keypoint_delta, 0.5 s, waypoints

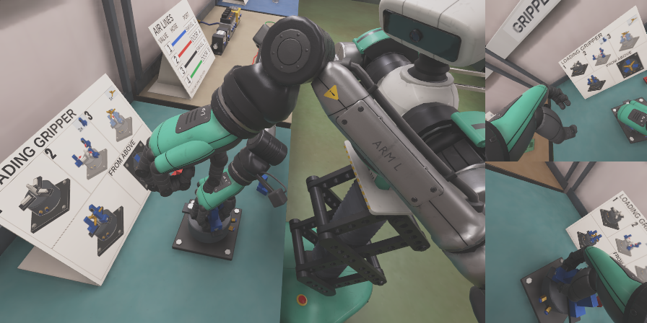R -12 539 348, -1 100 3, -93 0 -36, 20, tips 15 28 124, 24 64 125, 6 63 125, -10 43 56, -22 41 51. L -46 286 238, 0 100 -2, 100 0 -1, 41, tips 15 -19 124, 24 -75 125, 7 -75 126, -10 -40 66, -21 -39 60. Base. Camera 634, 7 70 71, 99 -10 0

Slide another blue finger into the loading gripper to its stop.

R498496504505500501497500498t500498500i500502500m500501500r500500500l500500500 L503506508497500500506501498t500500500i500500500m500500500r500500500l500500500 B500500500
